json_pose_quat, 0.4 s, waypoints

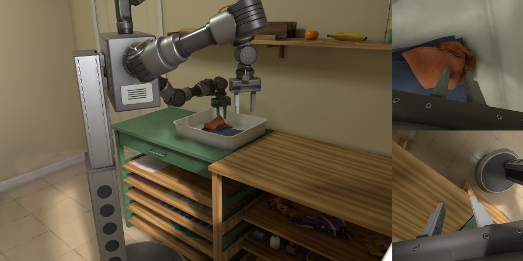R 433 -290 332, 0 0 -100, -98 22 0, 48. L 628 388 80, 4 0 -100, 100 -7 4, 28. Base. Camera -150 -1420 704, 30 89 -34, 94 -33 -4
{"right": {"position": [0.433, -0.290, 0.332], "rotation": [0.001, -0.626, 0.779, -0.001], "gripper": 0.048}, "left": {"position": [0.628, 0.388, 0.080], "rotation": [0.013, 0.730, 0.683, 0.014], "gripper": 0.028}, "base": [0.000, 0.000, 0.000]}

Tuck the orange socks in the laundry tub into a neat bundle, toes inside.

{"right": {"position": [0.432, -0.290, 0.332]}, "left": {"position": [0.628, 0.388, 0.082]}}
